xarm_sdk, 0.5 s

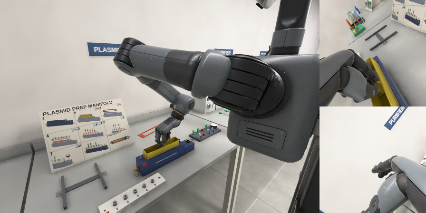R 345 -491 496, 87 49 6, 48 -87 5, 96, tips 17 -13 122, 29 106 124, 6 107 125, -18 107 121. L 421 108 116, 10 4 -99, -15 -99 -5, 0, tips 17 -40 123, 24 -55 125, 6 -55 124, -13 -42 57. Base. Camera -14 536 491, 69 -66 -30, -70 -72 -2
right.set_servo_cartesian([345.2, -491.2, 496.0, 41.3, -85.3, 167.7])
right.set_gripper_position(850)
right.move_thumb(16.8, -12.7, 121.9)
right.move_index(29.1, 105.9, 123.5)
right.move_middle(5.6, 107.0, 124.6)
right.move_ring(-18.0, 106.8, 121.1)
left.set_servo_cartesian([420.7, 107.8, 115.6, -176.9, -5.4, -9.1])
left.set_gripper_position(0)
left.move_thumb(16.5, -39.7, 123.2)
left.move_index(24.2, -54.9, 124.5)
left.move_middle(5.6, -55.0, 124.1)
left.move_ring(-13.5, -42.0, 56.7)
base.move(0.0, 0.0, 0.0)

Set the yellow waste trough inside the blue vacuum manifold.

right.set_servo_cartesian([345.7, -491.2, 495.9, 41.6, -85.3, 167.5])
left.set_servo_cartesian([427.6, 108.0, 75.6, -177.0, 0.0, -9.1])
left.move_thumb(18.6, -56.3, 116.4)
left.move_index(23.2, -46.0, 121.0)
left.move_middle(5.6, -47.7, 120.4)
left.move_ring(-13.3, -41.3, 57.5)
base.move(0.2, 0.0, 0.0)
